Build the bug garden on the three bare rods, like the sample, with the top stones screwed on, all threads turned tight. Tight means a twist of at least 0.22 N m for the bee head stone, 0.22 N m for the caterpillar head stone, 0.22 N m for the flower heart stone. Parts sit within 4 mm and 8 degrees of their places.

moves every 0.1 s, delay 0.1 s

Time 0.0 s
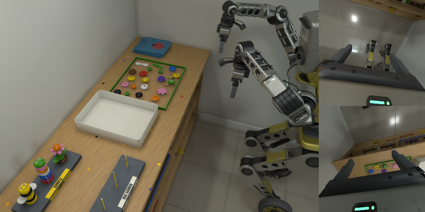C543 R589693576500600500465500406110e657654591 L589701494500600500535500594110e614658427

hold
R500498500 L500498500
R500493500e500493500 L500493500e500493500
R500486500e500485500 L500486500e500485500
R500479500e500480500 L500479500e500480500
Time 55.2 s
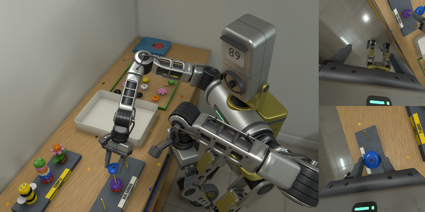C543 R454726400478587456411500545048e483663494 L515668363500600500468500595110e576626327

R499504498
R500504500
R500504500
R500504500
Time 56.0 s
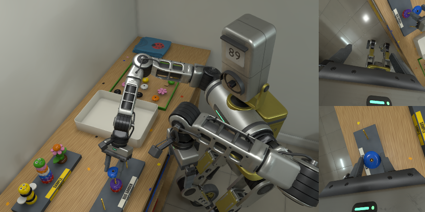C543 R454732399478587456411500545048e482665492 L515668363500600500468500595110e576626327

R500526500
R500527500
R500524500e499508497
R501519500
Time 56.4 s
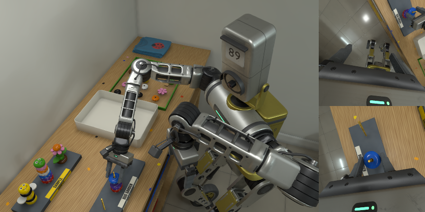C543 R454743399478587456411500545048e481671490 L515668363500600500468500595110e576626327

R501514500
R500508501
hold
R500500500
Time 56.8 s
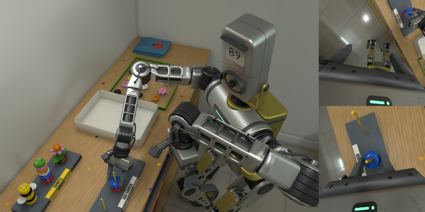C543 R454748399478587455411500545048e481673489 L515668363500600500468500595110e576626327

hold
R500500500
hold
R500500500500500500510
R500500500500500500509
hold
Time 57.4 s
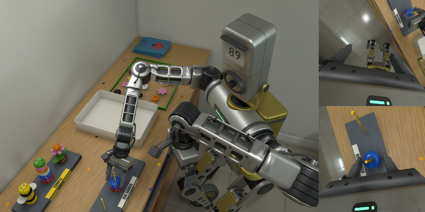C543 R454748399478587456411500545057e481673489 L515668363500600500468500595110e576626327

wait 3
R500492500
R500483500
R500468500
R499458502
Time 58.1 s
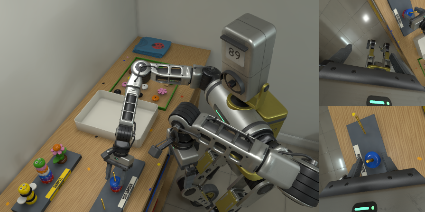C543 R454745399478587455411500545057e481672490 L515668363500600500468500595110e576626327

R499456511500501500500
R498463524500502500500
R497480539500503500500e510487537
R496498549500503500500
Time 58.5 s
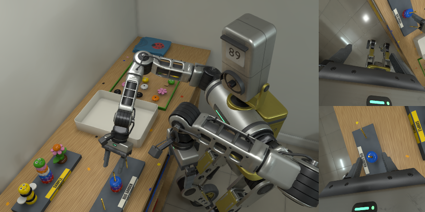C543 R453727404477587456412500547057e483663497 L515668363500600500468500595110e576626327

R496506554500504500500
R496507555500504500500
R497507554500504500500
R499507554501504500500
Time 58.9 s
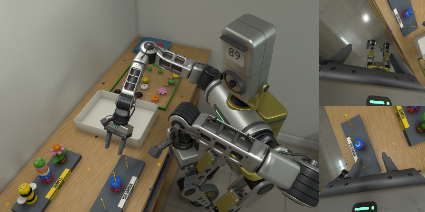C543 R452727427474586457414500552057e490664518 L515668363500600500468500595110e576626327

R500508554501503499500e527508540
R500508554500503499500e531508539
R501507554500504500500
R503507554501504500500
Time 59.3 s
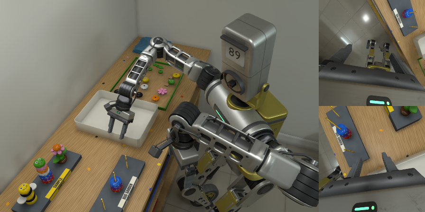C543 R451730451472586458417500556057e502668536 L515668363500600500468500595110e576626327

R503507554501504500500
R504507554500504500500
R505507554500503500500
R506507553500503500500
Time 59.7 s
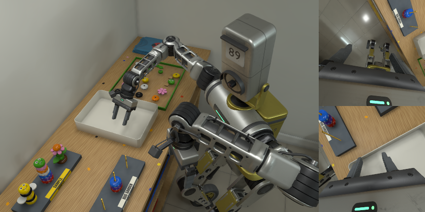C543 R453733475469586460421500561057e518675549 L515668363500600500468500595110e576626327

R507508553500504500500
R508508554501504499500
R509507554501504499500e535515508
R509506553500504500500e535517506
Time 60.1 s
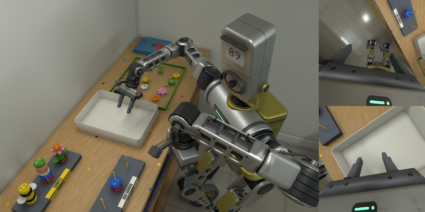C543 R456737499468587462424500565057e536681556 L515668363500600500468500595110e576626327

R510507552500503500500
R512508553500503500500
R513508552500504500500
R514508552501504500500e523510499
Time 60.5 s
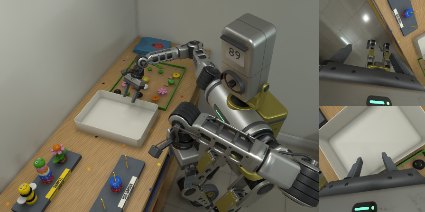C543 R461740522465586463428500569057e550687558 L515668363500600500468500595110e576626327

R514508552501504500500
R516509551500504500500
R517510551500504500500
R517510551501504500500e511507498
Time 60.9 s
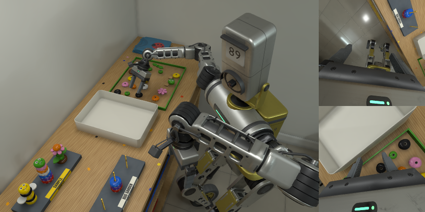C543 R467743545463586465432500573057e559691558 L515668363500600500468500595110e576626327

R518511550501504499500e507508498
R517512547500503500500
R513516535500502500500
R508520521
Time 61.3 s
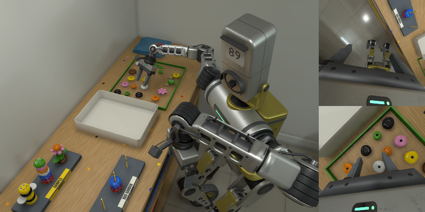C543 R475748567461586468436500577057e562693557 L515668363500600500468500595110e576626327

R502516510501501500500
R500509503
R500504500
hold
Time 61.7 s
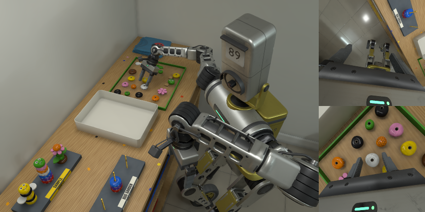C543 R477755573461587468437500578057e561694557 L515668363500600500468500595110e576626327

hold
hold
R501505499
R502510498
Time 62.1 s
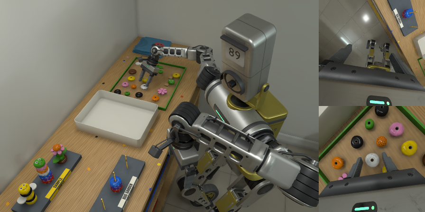C543 R477755573461587469437500578057e561694557 L515668363500600500468500595110e576626327

R501513499
R500514500
R500511500
R500507500
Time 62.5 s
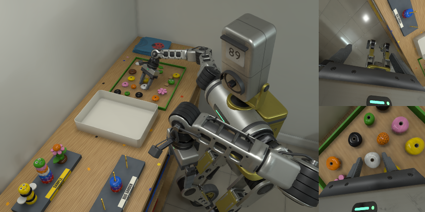C543 R478761572461587469437500578057e561696557 L515668363500600500468500595110e576626327

hold
hold
R500500500500500500492
hold
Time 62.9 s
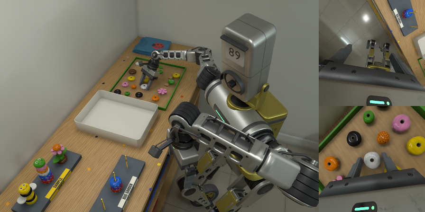C543 R478762572461587469437500578057e560696557 L515668363500600500468500595110e576626327

R500500500500500500492
hold
R500500500500500500492
hold
R500500500500500500492
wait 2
R500492500e502501500
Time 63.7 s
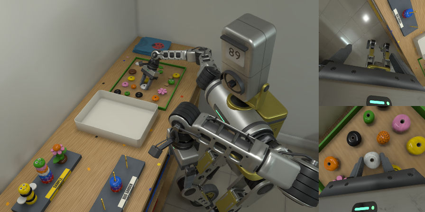C543 R478762572461587469437500578046e560696557 L515668363500600500468500595110e576626327

R499483498e504499500
R496473490
R493467479500498500500
R488472465500497500500
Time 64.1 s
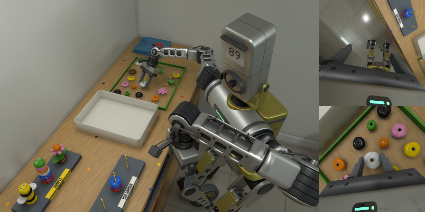C543 R476753569461587469437500578046e562695557 L515668363500600500468500595110e576626327

R484480454499496500500e499495501
R482484449499496500500e494497501
R483485449500496500500e490495502
R484486449500496500500e487494502
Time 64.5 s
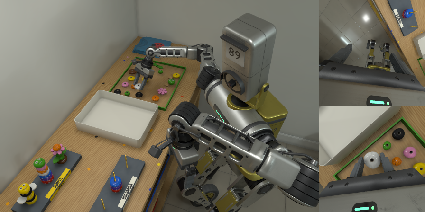C543 R470744549463587466433500574046e562692557 L515668363500600500468500595110e576626327

R486488448499496500500e486493502
R487489447499496500500e481494501
R488491447500496500500
R488491447500496501500
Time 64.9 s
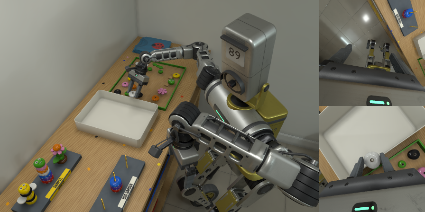C543 R463739526465587464428500570046e555689558 L515668363500600500468500595110e576626327

R490492447500496500500
R491491446500496500500
R491491446500496500500
R492491446499496500500
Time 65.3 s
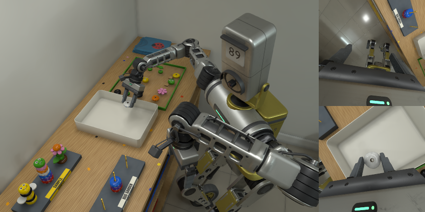C543 R459736503468587463424500565046e542683558 L515668363500600500468500595110e576626327

R494491446499497500500
R495491446500497500500
R496491446500496500500
R496491446499496500500
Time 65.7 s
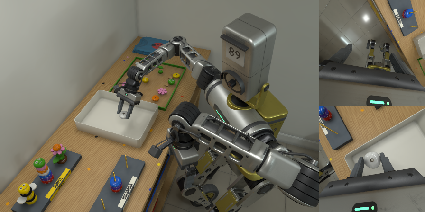C543 R456732479470587461421500561046e525677553 L515668363500600500468500595110e576626327

R497491446499496500500e461481474
R499491446500496500500e462480471
R499490446500496501500
R501491446500496500500
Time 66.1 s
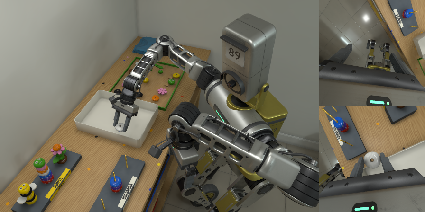C543 R455728455472587459417500556046e508670541 L515668363500600500468500595110e576626327

R501491446500496500500
R502490445500496500500e472486459
R503491446499496501500e476486456
R504491446499496501500
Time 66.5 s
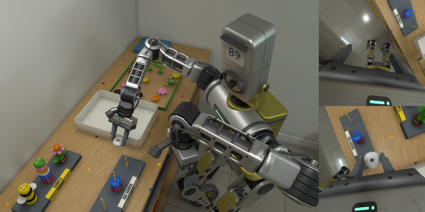C543 R456724430475587457414500551046e493664524 L515668363500600500468500595110e576626327

R505492448500496500500
R505497457500497500500
R504502469499498500500
R501505484
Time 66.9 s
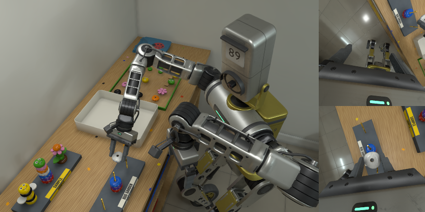C543 R458722410477587456411500546046e486661505 L515668363500600500468500595110e576626328

R500506496500499500500
R500505501
hold
hold
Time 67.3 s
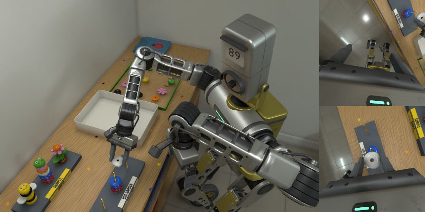C543 R458724407478587456411500545046e484662501 L515668363500600500468500595110e576626328

hold
R497500495
R495501490
R493502486
R492503485
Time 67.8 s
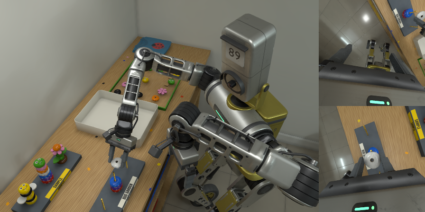C543 R457725405478587456411500545046e484662499 L515668363500600500468500595110e576626327

R493504487
R495504491
R497504495
R500504498
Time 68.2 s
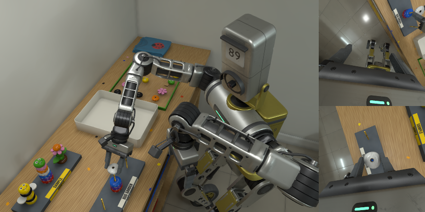C543 R454726400478587456411500545046e482664493 L515668363500600500468500595110e576626327

R500504500
R500504500
R500505500
R500506500
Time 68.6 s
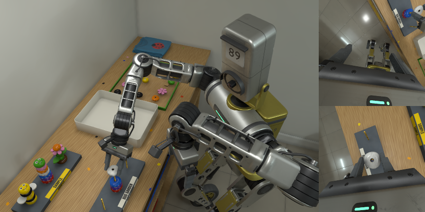C543 R454728399478587456411500545046e482665492 L515668363500600500468500595110e576626327

R500511500
R500516500e499504498
R500523500e499506498
R500526500
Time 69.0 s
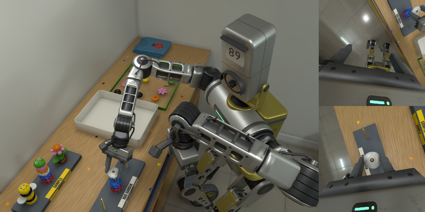C543 R454733399478587456411500545046e482667491 L515668363500600500468500595110e576626327

R500522500
R500516500
R500509500
hold
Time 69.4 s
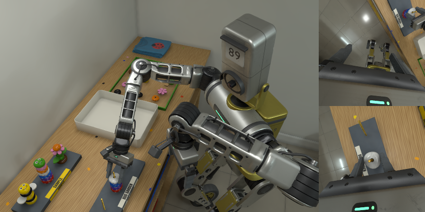C543 R454743399478587456411500545046e481671490 L515668363500600500468500595110e576626327

R500500500
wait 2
R500500500500500500510
R500500500500500500509
hold
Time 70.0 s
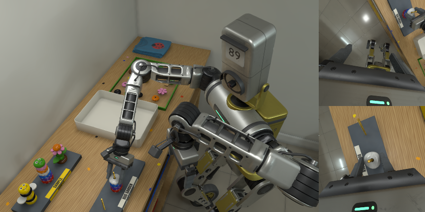C543 R454744399478587456411500545054e481672490 L515668363500600500468500595110e576626327

hold
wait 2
R500493500
R500483500
R500469501
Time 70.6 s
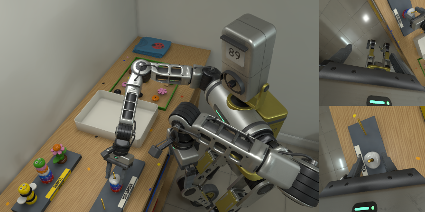C543 R454743399478587456411500545055e481671490 L515668363500600500468500595110e576626327

R499460503
R495463516500502500500
R490474531500504500500
R488489543500504500500e509494537
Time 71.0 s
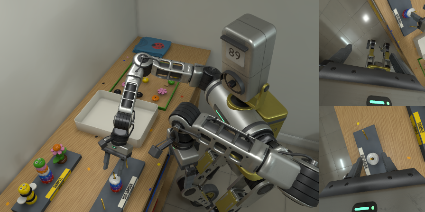C543 R453728402477587456411500547055e483664495 L515668363500600500468500595110e576626327

R488501550500505500500e511500540
R489507553500505500500e514504543
R490507553500505500500
R492507553500505500500
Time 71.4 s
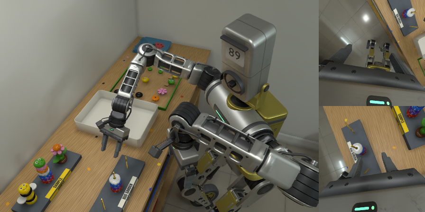C543 R448726423473587457415500553055e488664513 L515668363500600500468500595110e576626327

R494508553500506500500
R497507553500506500500
R500507554501505500500
R502507554501505500500
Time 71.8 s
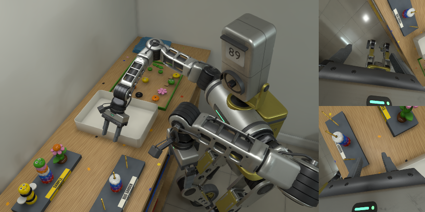C543 R445729446470586459420500560055e497668530 L515668363500600500468500595110e576626327

R505507553500506499500
R508507553500506499500
R509507553500506500500
R512507552501506500500
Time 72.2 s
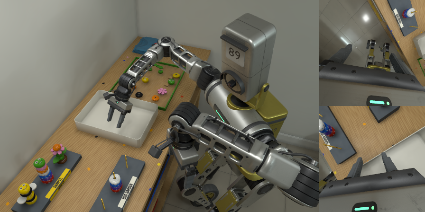C543 R447732470467587462425500566055e512674545 L515668363500600500468500595110e576626327

R515507551501506500500
R518507550500506500500
R520508549500506500500e547517514
R522508548500506500500e549520511
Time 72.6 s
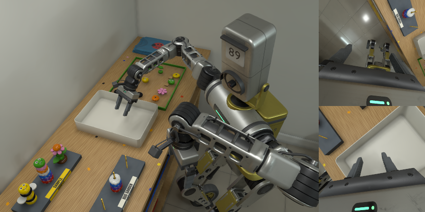C543 R454735493463586466432500573055e531680555 L515668363500600500468500595110e576626327

R524508547500506500500
R528508546500506499500
R529508545500506499500
R530508543501506500500e548511496
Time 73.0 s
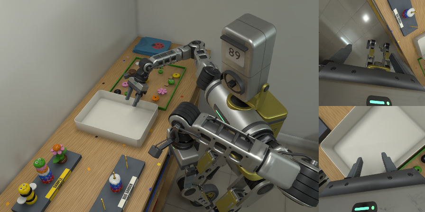C543 R465738514460586469439500579055e553687558 L515668363500600500468500595110e576626327

R532508542501506500500e546512492
R534508540500506500500e545510489
R536510538500507500500e544505487
R538515534500507499500e542504485
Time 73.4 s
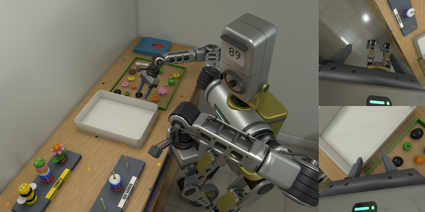C543 R479742532457586473446500584055e574692555 L515668363500600500468500595110e576626327

R537519529500506499500e536500485
R527523520500504500500e523491491
R515523511500502500500e509487498
R506517505e500489502
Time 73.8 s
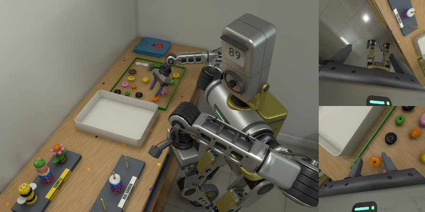C543 R494750545455586477454500589055e589691550 L515668363500600500468500595110e576626327

R501510501e497492503
Re496493503
R500501500
hold
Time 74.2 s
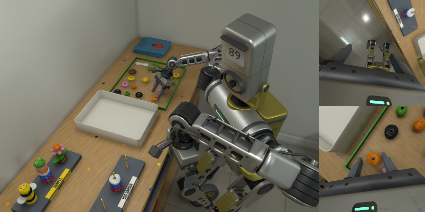C543 R495755546455586477454500589055e589687550 L515668363500600500468500595110e576626327

hold
R498505500e496494503
R497510499e492492505
R498513499e491493505
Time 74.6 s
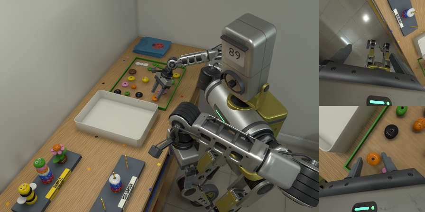C543 R495756546455586477454500589055e588686551 L515668363500600500468500595110e576626327

R499513500
R500511500
R500507500
R500504500
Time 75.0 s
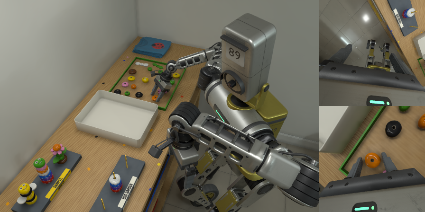C543 R494761546456587477454500589055e585685553 L515668363500600500468500595110e576626327

hold
hold
R500500500500500500492
hold
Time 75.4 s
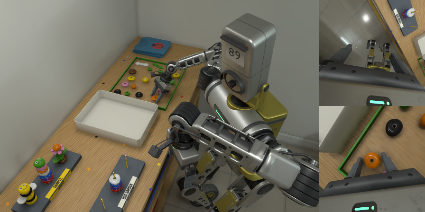C543 R494762546455587477454500589055e585685553 L515668363500600500468500595110e576626327

R500500500500500500492
hold
hold
hold
R500492500500500500492
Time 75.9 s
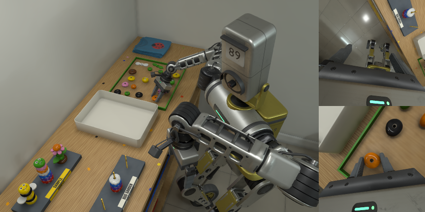C543 R494762546455587477454500589045e585685553 L515668363500600500468500595110e576626327

R499482499
R492471494500499500500
R483463488500498500500e491491504
R473463480500496500500e481492508
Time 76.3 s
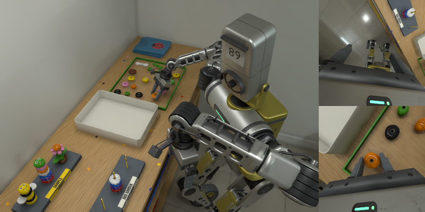C543 R493755545455586477454500589045e585682553 L515668363500600500468500595110e576626327

R467468474500494500500e469494511
R464478467500493500500e461499511
R463486462500493500500e456501510
R464489459500494501500
